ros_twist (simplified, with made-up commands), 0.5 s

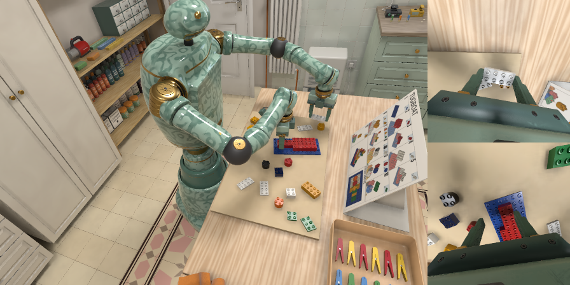R 454 -48 69, 1 0 -100, -14 99 0, 64. L 585 161 58, 0 0 -100, 98 -20 0, 62. Base. Camera 559 -859 834, -34 65 -68, 93 36 -13

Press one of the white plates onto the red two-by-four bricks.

right_twist: {linear: {x: -0.086, y: -0.196, z: 0.004}, angular: {x: -0.01, y: 0.00, z: -0.68}}
right_gripper: {position: 0.080}
left_twist: {linear: {x: -0.007, y: -0.100, z: 0.020}, angular: {x: 0.00, y: 0.01, z: -0.73}}
left_gripper: {position: 0.053}
cmd_vel: {linear: {x: 0.000, y: 0.000}, angular: {z: 0.000}}
